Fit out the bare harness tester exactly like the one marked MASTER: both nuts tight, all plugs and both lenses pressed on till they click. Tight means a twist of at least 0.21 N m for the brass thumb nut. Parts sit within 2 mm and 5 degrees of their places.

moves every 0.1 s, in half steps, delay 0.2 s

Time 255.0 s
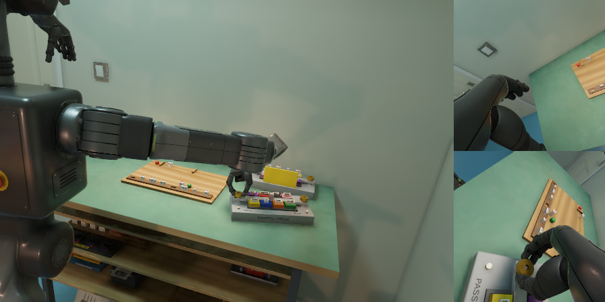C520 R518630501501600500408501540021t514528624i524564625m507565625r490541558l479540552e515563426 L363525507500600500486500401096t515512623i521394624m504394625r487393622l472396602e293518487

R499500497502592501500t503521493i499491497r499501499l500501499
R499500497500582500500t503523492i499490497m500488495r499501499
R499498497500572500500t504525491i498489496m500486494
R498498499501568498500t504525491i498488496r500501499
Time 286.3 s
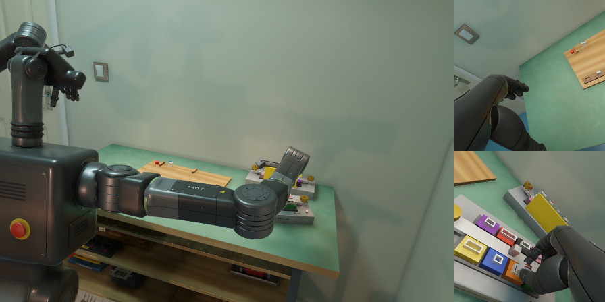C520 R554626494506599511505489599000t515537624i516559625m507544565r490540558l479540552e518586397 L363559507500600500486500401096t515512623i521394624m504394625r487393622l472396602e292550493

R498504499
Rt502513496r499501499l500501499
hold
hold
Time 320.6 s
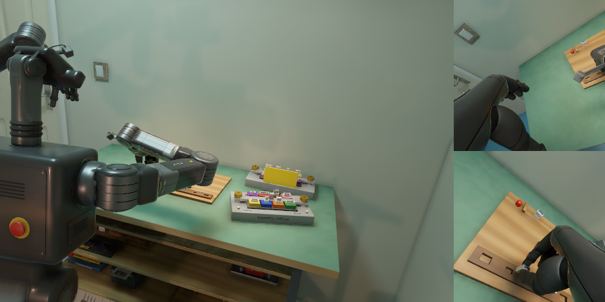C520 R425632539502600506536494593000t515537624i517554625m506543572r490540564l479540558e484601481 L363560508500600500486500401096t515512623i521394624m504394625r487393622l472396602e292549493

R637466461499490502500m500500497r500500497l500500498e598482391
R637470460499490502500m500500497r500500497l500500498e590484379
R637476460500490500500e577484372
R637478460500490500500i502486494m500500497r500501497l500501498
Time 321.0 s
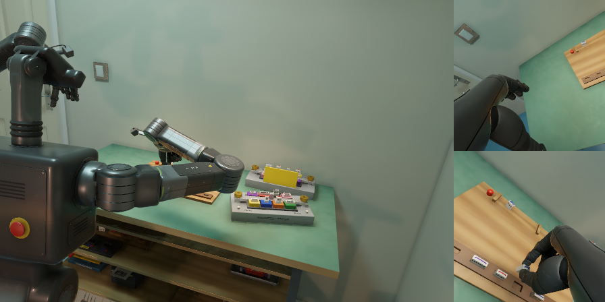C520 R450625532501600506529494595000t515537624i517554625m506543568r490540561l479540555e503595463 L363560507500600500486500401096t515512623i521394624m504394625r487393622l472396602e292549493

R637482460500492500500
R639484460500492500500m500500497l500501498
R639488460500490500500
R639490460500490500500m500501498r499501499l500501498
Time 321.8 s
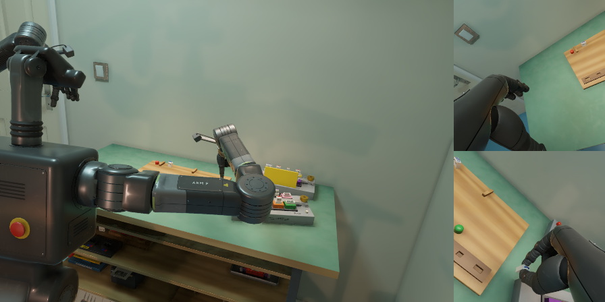C520 R506620516501600506516494598000t515537624i518554625m506544563r490541557l478542551e520589416 L363559507500600500486500401096t515512623i521394624m504394625r487393622l472396602e292549493

R605516467500490500500
R569528478501490498500
R536528487
R512514496
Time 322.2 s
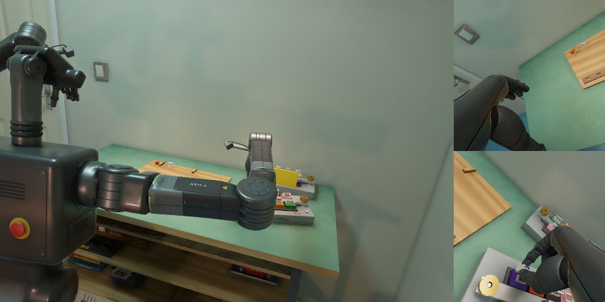C520 R529622509500600506510494599000t515537624i517555626m506545563r490543556l478542551e519587406 L363559507500600500486500401096t515512623i521394624m504394625r487393622l472396602e292549493

R501502498
hold
hold
hold
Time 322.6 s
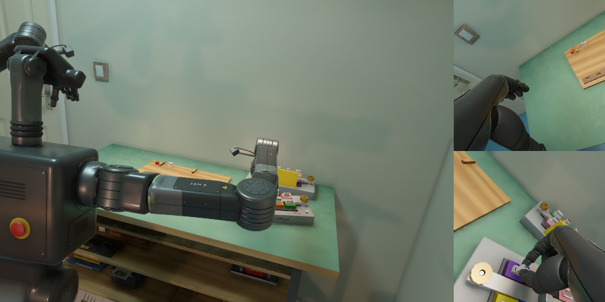C520 R533625508500600507508493599000t515537624i517555626m506545563r490543556l478542551e519586405 L363559507500600500486500401096t515512623i521394624m504394625r487393622l472396602e291550493

R498498499500498500500
R496496499
R494496498t503513495
hold
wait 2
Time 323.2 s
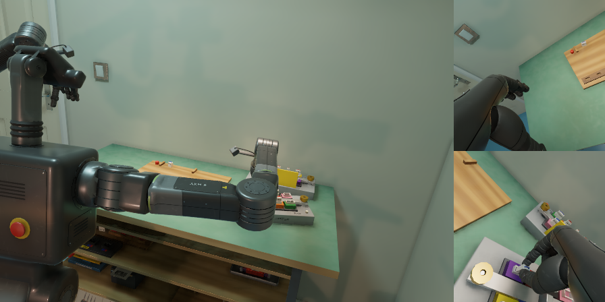C520 R532625508500600506507494600000t515537624i517555626m506545563r490543556l478542551e519587405 L363559507500600500486500401096t515512623i521394624m504394625r487393622l472396602e292549493

R499498502499506496500
R501498504500510494500
R499500504500508494500
R497500501
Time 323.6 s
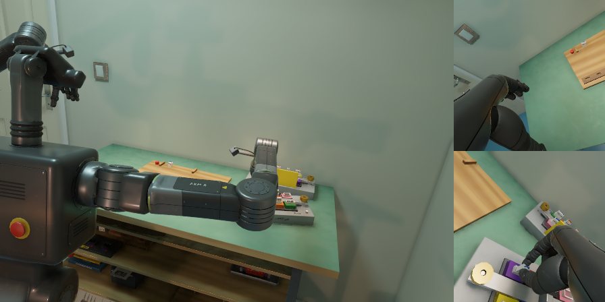C520 R532625508501600506508494599000t516537624i517555626m506545563r490543556l478542551e519586405 L363559507500600500486500401096t515512623i521394624m504394625r487393622l472396602e292549493

R498502499
R498504499
R498508499
R496508499
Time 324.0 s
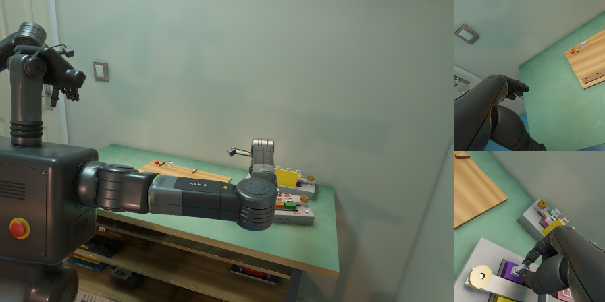C520 R533626509504600506511493599000t516537624i517555626m506545563r490543556l478542551e519587405 L363559507500600500486500401096t515512623i521394624m504394625r487393622l472396602e292549493

hold
R499504497
hold
hold
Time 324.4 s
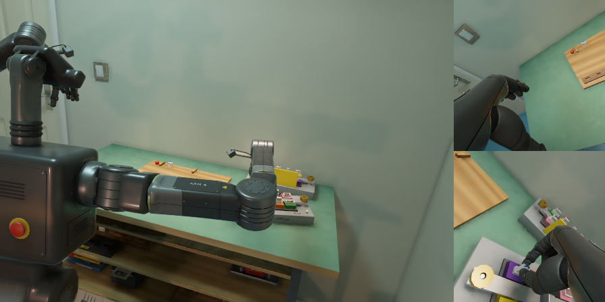C520 R532627509504600506511493599000t516538624i517555626m506545563r490543556l478542551e519587405 L363559507500600500486500401096t515512623i521394624m504394625r487393622l472396602e292549493

hold
R499508497502500501500t504517493i503481491
R499514496504500501500t504518493i503479491
R502518494504500501500
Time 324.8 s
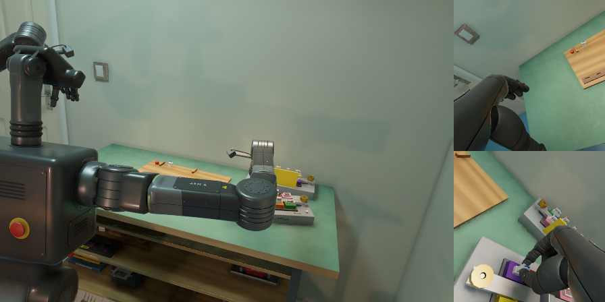C520 R533627509504600507511493599000t516538624i517555626m506545563r490543556l478542551e519587405 L363559507500600500486500401096t515512623i521394624m504394625r487393622l472396602e292549493

R501524496t504519493i504480491
R501526496
R501530496
R501530496t502518493
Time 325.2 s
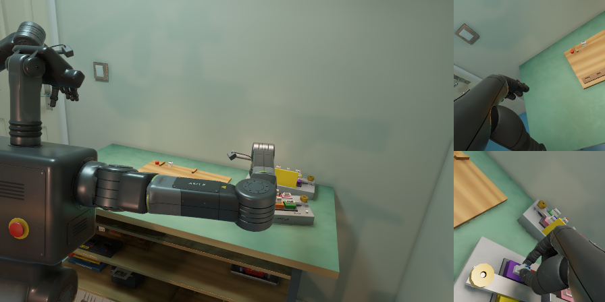C520 R533628509504599510511489599000t515538623i516554625m506545563r490543556l478542551e519586403 L363559507500600500486500401096t515512623i521394624m504394625r487393622l472396602e292549493

hold
R498518499
R496508499
R496502501
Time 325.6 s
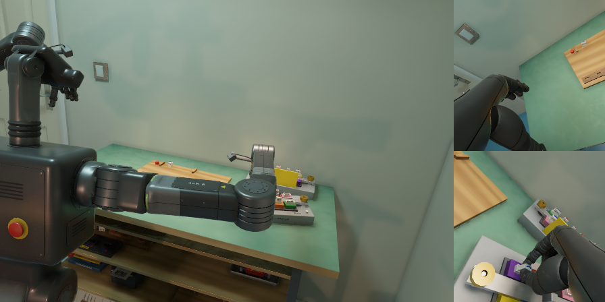C520 R533629509504599511511489599000t515538623i516554625m506545563r490543556l478542551e519586403 L363559507500600500486500401096t515512623i521394624m504394625r487393622l472396602e292549493

R496498501
R496498501497500501500
hold
R496500499
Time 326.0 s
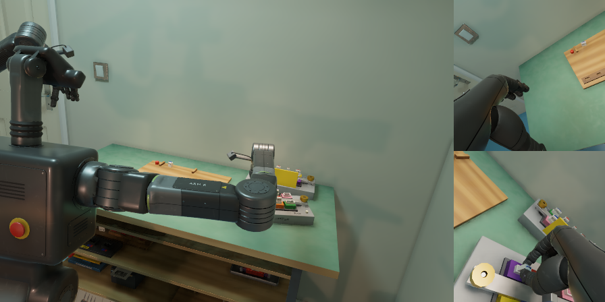C520 R533628509503600509512490599000t514538623i516554625m506545563r490543556l478542551e519586403 L363559507500600500486500401096t515512623i521394624m504394625r487393622l472396602e292549493

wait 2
Rt503517494i504481492
R496498499t503516495i503483493
Rt503515495i503484493
Rt502514495
Ri503485494
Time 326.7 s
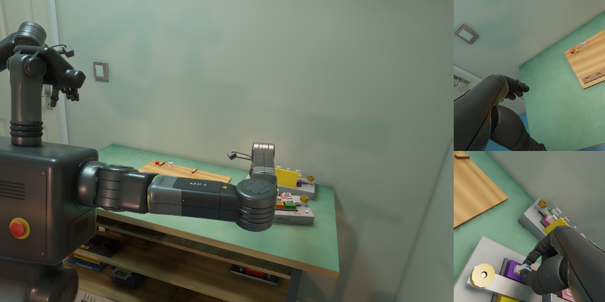C520 R533628509503600509512491599000t514538624i516554625m506545563r490543556l478542551e519586404 L363559507500600500486500401096t515512623i521394624m504394625r487393622l472396602e292549493

Rt503513495
hold
R496496499
R496488499
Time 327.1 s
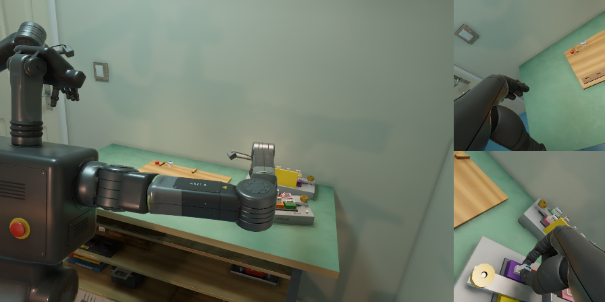C520 R533628509503600509512491599000t514538624i517555625m506545563r490543556l478542551e519586404 L363559507500600500486500401096t515512623i521394624m504394625r487393622l472396602e292549493

R496482499
R498478499
R498484499
hold
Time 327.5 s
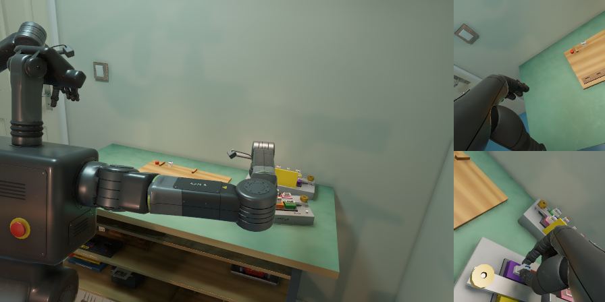C520 R532627509503600508512491599000t515538624i518555626m506545563r490543556l478542551e519586404 L363559507500600500486500401096t515512623i521394624m504394625r487393622l472396602e292549493

hold
hold
R499496497i501486495
hold
hold
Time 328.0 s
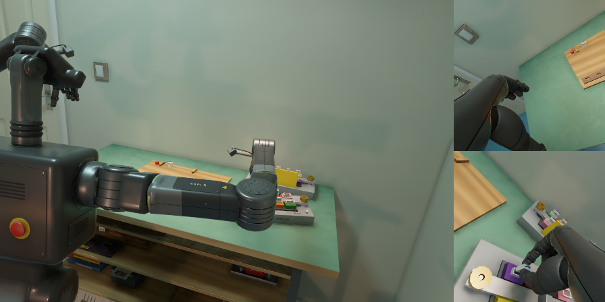C520 R532625509503600509512491599000t515537624i518554626m506545563r490543556l478542551e519586404 L363559507500600500486500401096t515512623i521394624m504394625r487393622l472396602e292549493

R499496497
hold
hold
hold
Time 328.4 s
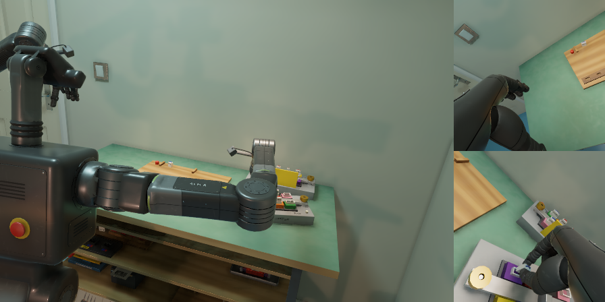C520 R533625509503600509512491599000t515537624i516555626m506545563r490543556l478542551e519586404 L363559507500600500486500401096t515512623i521394624m504394625r487393622l472396602e292549493

R496498499503494491500
R494500500506488483500
R492504497505490487500
R496506499
R499506497
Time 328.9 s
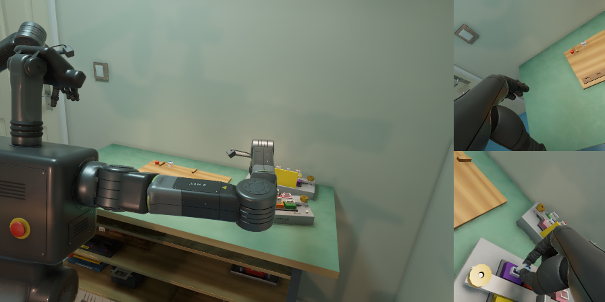C520 R532625509508599511507489599000t515537624i516555626m506545563r490543556l478542551e519586403 L363559507500600500486500401096t515512623i521394624m504394625r487393622l472396602e292549493

R498506499
R498506499
R498506499t501512496
hold
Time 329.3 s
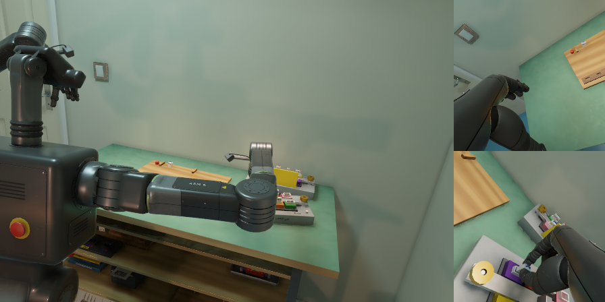C520 R532627509510599512505488599000t515537624i516555626m506545563r490543556l478542551e519585402 L363559507500600500486500401096t515512623i521394624m504394625r487393622l472396602e292549493

R499504497
hold
hold
hold
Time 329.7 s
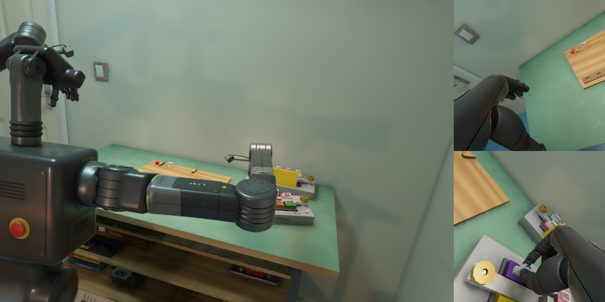C520 R532627509510599512505488599000t515537624i516555626m506545563r490543556l478542551e519585402 L363559507500600500486500401096t515512623i521394624m504394625r487393622l472396602e292549493

R497508497504500495500t503517493i504480491
R498514495507500492500t503519493i504479490
R498518495505500491500e500504487
R499522496
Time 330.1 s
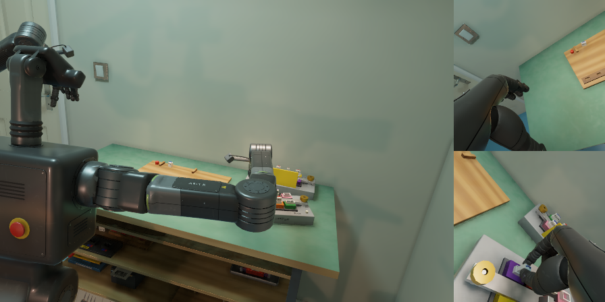C520 R532628509511599513505487599000t515538623i516554626m506545563r490543556l478542551e519585401 L363559507500600500486500401096t515512623i521394624m504394625r487393622l472396602e292549493

R501526498
R503530497
R503530497
R501522496
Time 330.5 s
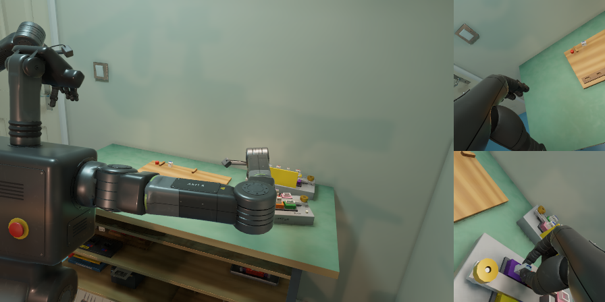C520 R532629509515598517505483598000t515538623i517554625m506545563r490543556l478542551e518586400 L363559507500600500486500401096t515512623i521394624m504394625r487393622l472396602e292549493

R501512498
R498500499
R497496501
R496492501
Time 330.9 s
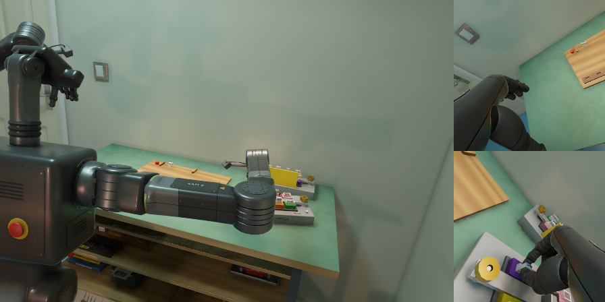C520 R532630508515598516505483598000t515539623i516555626m506545563r490543556l478542551e518586400 L363559507500600500486500401096t515512623i521394624m504394625r487393622l472396602e292549493

hold
hold
hold
hold
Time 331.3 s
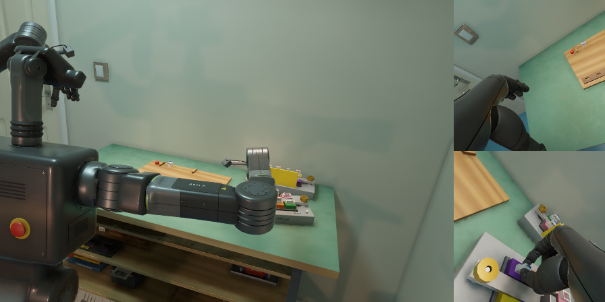C520 R532629509514598515505484599000t515538624i517555626m506545563r490543556l478542551e519586400 L364559507499600500486500401096t515512623i521394624m504394625r487393622l472396602e292549493

Rt501510497i501489496
Rt500501500i500501500
Rt500499500
Rt500499500i500502500
Rt501498500i500502500
Rt501498500i500502500
Rt501495500i500505500m500498503r500499504l500499503
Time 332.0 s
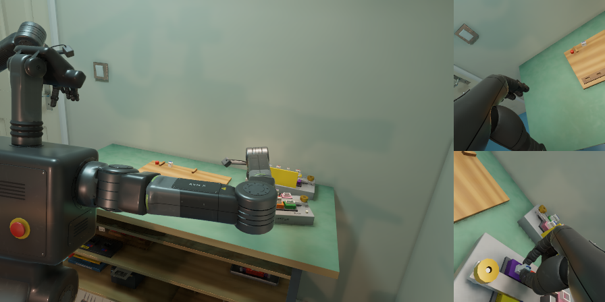C520 R532629509514598515505484599000t514536624i516557626m506545563r490543556l478542551e519586400 L363559507500600500486500401096t515512623i521394624m504394625r487393622l472396602e291549493

Rt500496500i499504500m500499503
Rt500498500m500499507r500498507l501498506
Rm500500505l500499504
R498490499m500500503r500500503l500500503
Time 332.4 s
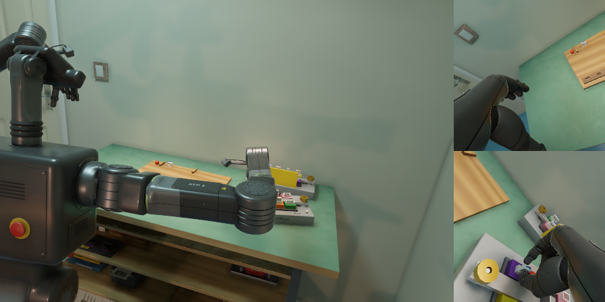C520 R532629509514598515505484599006t515531624i516561626m507544566r490542559l478541553e519586400 L363559507500600500486500401096t515512623i521394624m504394625r487393622l472396602e292549493

R498476499m500500502r500500502l500500502
R498464499m500500502r500500502
R498462499
R498470499m500500502l500500501
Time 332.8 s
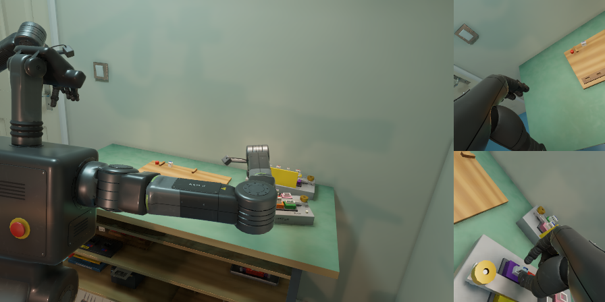C520 R532626509514598515505484599006t515532624i515562626m507544570r490541564l478540557e519586400 L363559507500600500486500401096t515512623i521394624m504394625r487393622l472396602e292549493

Rm500500502r500499501
hold
Rm500500502
Rl501499501
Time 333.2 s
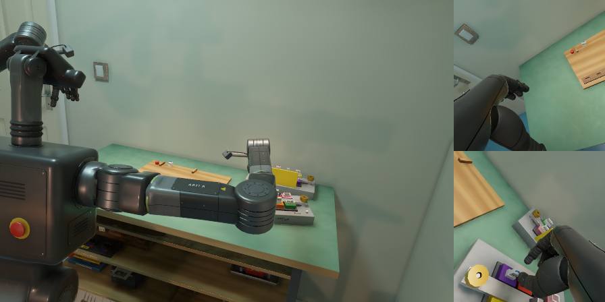C520 R532622509514598515505484599006t515532624i515562626m507544573r490540566l478540559e519586400 L363559507500600500486500401096t515512623i521394624m504394625r487393622l472396602e292549493

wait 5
Rt500498501i500503501
Rt500489502i500513502m499501510
Rt500474503i502527502m498513534
Rt500464499i505534499m497536547
Rt500466497i505529497m498554539
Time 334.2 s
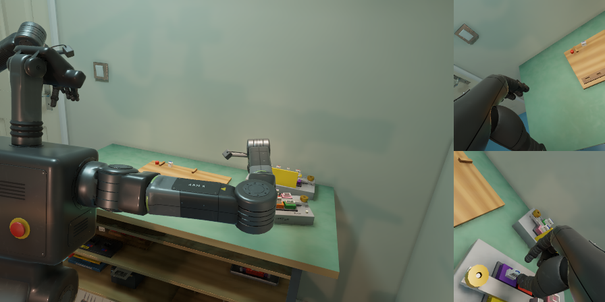C520 R532622509514598515505484599015t515526626i515569627m506543580r490540566l479539560e519586400 L363559507500600500486500401096t515512623i521394624m504394625r487393622l472396602e292549493

Ri506519496m502551519
Rm502529503
Ri503504499m502514500
hold
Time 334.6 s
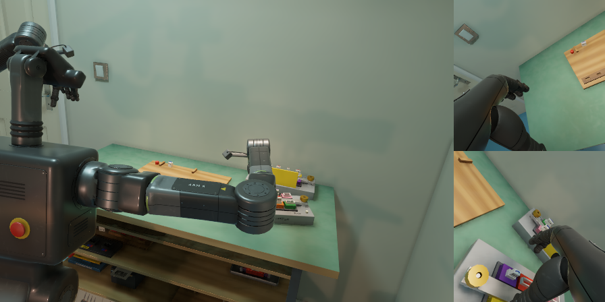C520 R532622509514598515505484599096t515489624i522604625m505598626r490540566l479539560e519586400 L363559507500600500486500401096t515512623i521394624m504394625r487393622l472396602e292549493

hold
hold
R484498503t500510501i500495501m500494499
R470498506499502502500t500515501i500489501m500489499
R454498509t500515501i500488501m500489500
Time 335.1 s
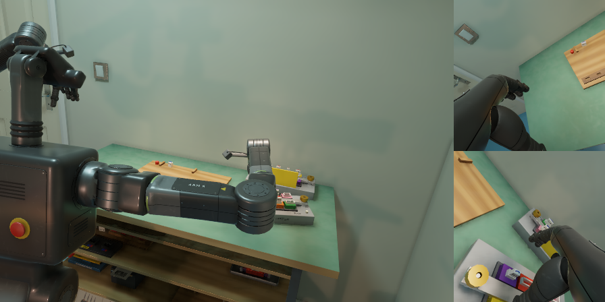C520 R532622509514598515505484599096t515488623i524606624m506607626r490540566l479539560e519586400 L363559507500600500486500401096t515512623i521394624m504394625r487393622l472396602e292549493

R445496512497504501500t500512500i500488500m500488500
R435498515497504503500t500513500i500488500m500487500
R426500516497506503500t500514500i500489500m500488500
R421502519497506503500t500514500i500488500m500488500
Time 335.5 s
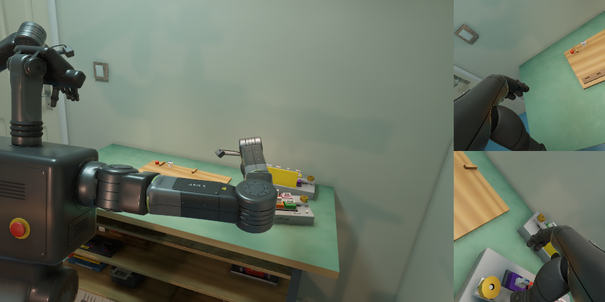C520 R525622511514598514506485599075t515504624i523593626m506594625r490540566l479539560e519586402 L363559507500600500486500401096t515512623i521394624m504394625r487393622l472396602e292549493

R419500518497506503500t500511500i500488500m500488500
R419502520494506504500t500509500i500488500m500488500
R417504519494508504500t500508500i500488500m500488500
R417504519496508505500t500508500i500489500m500489500
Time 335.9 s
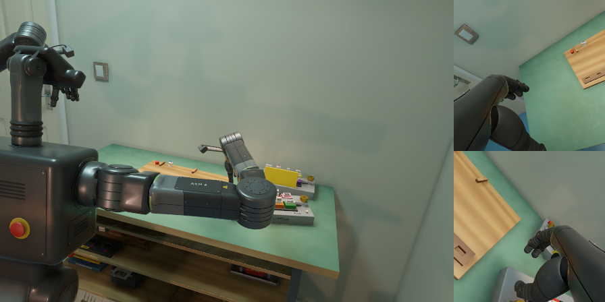C520 R510623515512599511511487599044t515520624i523578626m506579625r490540566l479539560e520588409 L363559507500600500486500401096t515512623i521394624m504394625r487393622l472396602e292549493

R417504517496508505500t500504499i500497499m500498499
R419506518496508505500t500499500i500498500m500499500
R419508518494508504500t500499500i500499500m501500500e490510569
R419512518494508504500t501508498i500494499m500494499r500500499l500500499
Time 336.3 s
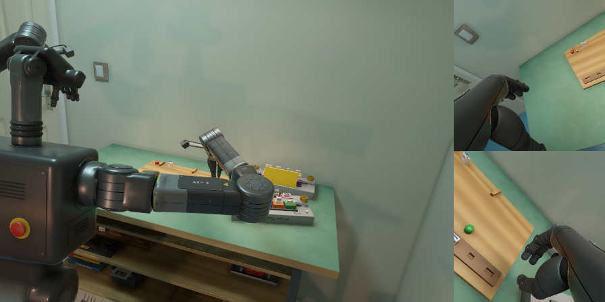C520 R494624519509599507516491598022t515529624i523565625m506566625r490540566l479539560e520591421 L363559507500600500486500401096t515512623i521394624m504394625r487393622l472396602e292549493

R419514518496510505500t500501500i500498500m500499500r500501500l501500500
R424518518495510507500t500502500i500499500m500499500l501500500
R431522514494510506500t500507498i499496499m500497499r500501499l500500499
R443526512494510506500t500499500i500499500m500500501r500500501l499500500
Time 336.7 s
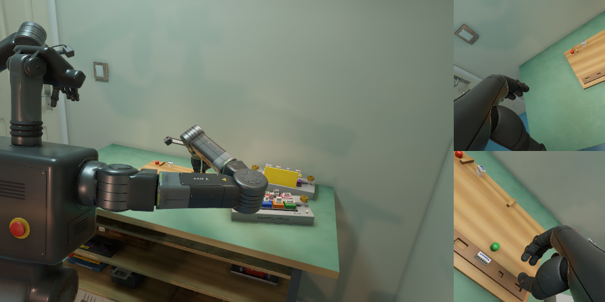C520 R478627523506600504523495597016t516532623i524562625m506564624r490540565l479539559e517594435 L363559507500600500486500401096t515512623i521394624m504394625r487393622l472396602e292549493

R459528509495510507500t501507498i500496499m500496499r500500499l500500499
R477528505t500496502i501503501m500501501r500499501l500500501
R489526500499502502500
R497516497
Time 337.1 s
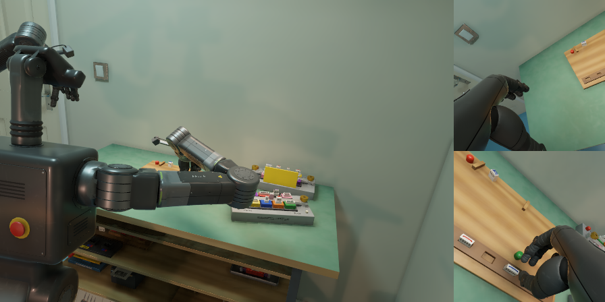C520 R466632525501600500530500595013t515533623i523560625m506563625r490540566l478539559e513597446 L363560508500600500486500401096t515512623i521394624m504394625r487393622l472396602e292549493

R499504497
hold
hold
R500508500500502500500
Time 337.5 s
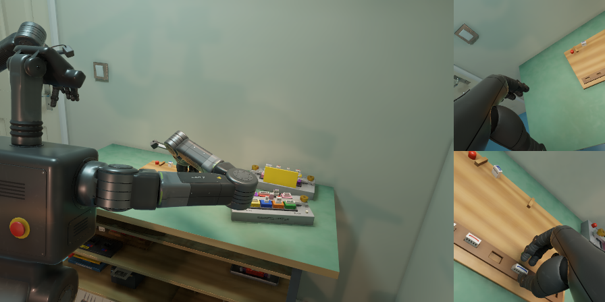C520 R465636526500600499531501595017t515531625i524563625m506563625r490540566l479539560e513599446 L363559507500600500486500401096t515512623i521394624m504394625r487393622l472396602e292549493

R500516500502502501500
R500518500502502501500
R501512498t500504500i500497500m500498500
R501506498t500506500i500495500m500495500
R499504497t500506500i500495500
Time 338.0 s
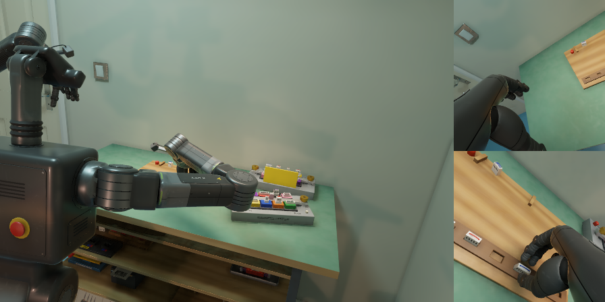C520 R465639526500600500531500595017t515531625i524563625m506563625r490540566l479539560e513600446 L363559507500600500486500401096t515512623i521394624m504394625r487393622l472396602e292549493

Rt500506500i500494500m500495500
Rt500505500i500494500m500495500
R498498499t500501500i500494500m500495500
Rt500503499i499498499m500499500
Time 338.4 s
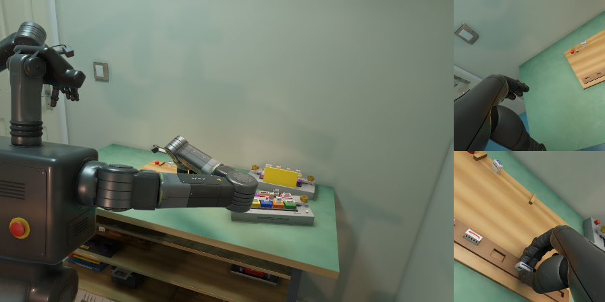C520 R465640526500600500532500595006t515537625i524558626m506559625r490540566l479539560e513601445 L363559507500600500486500401096t515512623i521394624m504394625r487393622l472396602e292549493

Rt501512496i498495498m500497498r500501498l500500499
R501486496t502522492i498492496m499494496r500500497l501500497
R506460496500498500500t503525489i497489495m499490494e506478496
R529438491501494498500r500500497
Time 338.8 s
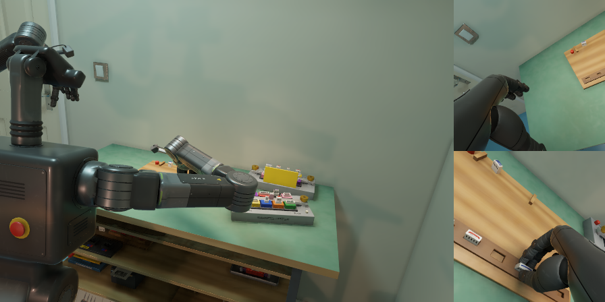C520 R465640526500600500532500595004t515537625i524555626m506557626r490540566l478539559e513601446 L363559507500600500486500401096t515512623i521394624m504394625r487393622l472396602e292549493

R562428480501490498500t503523490i497487495m500489495r500500497l501501497
R594434469500488500500r500500497
R615444464500488500500r500500497
R622456461500490500500r500500497l500500498
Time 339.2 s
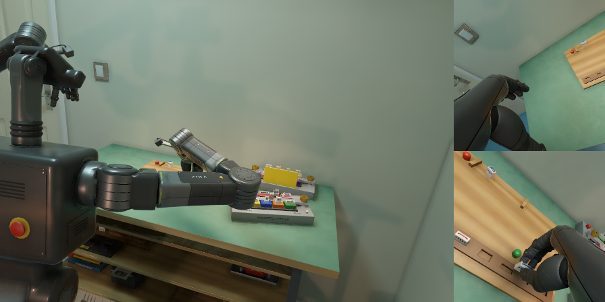C520 R471631524500600500528500596002t515539624i523556626m506556625r490540562l479539556e515596441 L363560508500600500486500401096t515512623i521394624m504394625r487393622l472396602e292549493

R625464459500490500500
R627470460500490500500r500501497l500500498
R627474460500490500500
R627476460500490500500
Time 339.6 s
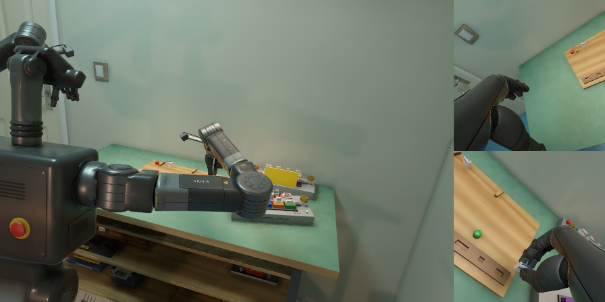C520 R495622517500600500521500598002t515539624i524555626m507557625r491540559l479540553e520590422 L363559507500600500486500401096t515512623i521394624m504394625r487393622l472396602e292549493

R627480460500490500500r499501499l500501499
R627484460501490498500
R627488458501490498500
R629492459501490498500m498489494r500502499l500501499
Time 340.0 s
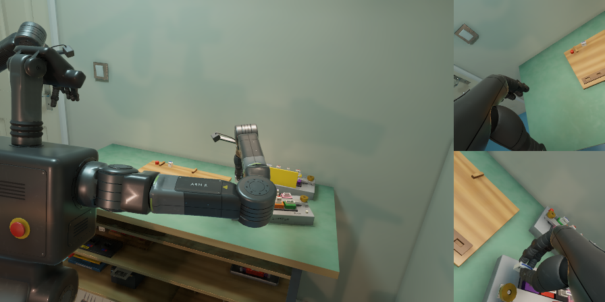C520 R521617509500600500514500599002t515539624i524555626m507557625r491541557l479540552e520587409 L363559507500600500486500401096t515512623i521394624m504394625r487393622l472396602e292549493

R629496459501488498500
R624506461501488498500
R617516463500488500500
R588530472500488500500
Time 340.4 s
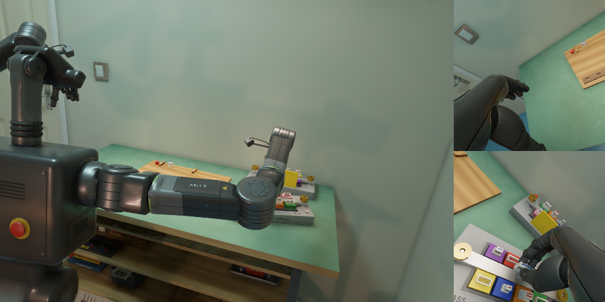C520 R547616500500600500507500600002t515539624i524555626m506557625r490543556l478542551e519587406 L363559507500600500486500401096t515512623i521394624m504394625r487393622l472396602e292550493

R550540484
R518538491499496497500
hold
R499502497
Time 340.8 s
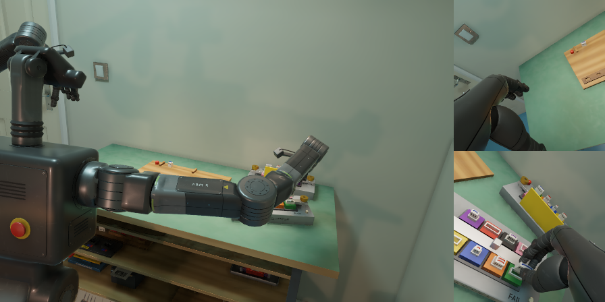C520 R565622495499600501499499600002t515539624i524556626m505556625r490543556l478542551e520588412 L363559507500600500486500401096t515512623i521394624m504394625r487393622l472396602e291550493

R498496499501500498500
R498498499
hold
hold
